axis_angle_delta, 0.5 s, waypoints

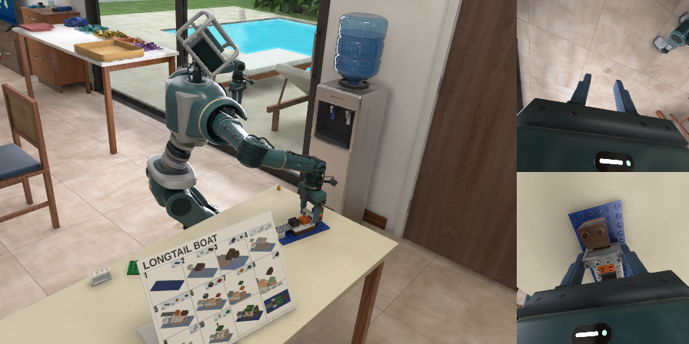R 293 -500 57, 0 0 -100, 11 -99 0, 63. L 449 521 155, -1 0 -100, -86 -51 0, 41. Base. Camera -566 -1661 967, 42 78 -46, 89 -45 6

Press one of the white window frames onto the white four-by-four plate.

right position: 0.0 0.0 0.0; gripper: 7.8
left position: 0.1 -0.1 0.1; rotation: 0.78 0.63 0.00 0.1
base: 0.0 0.0 0.0
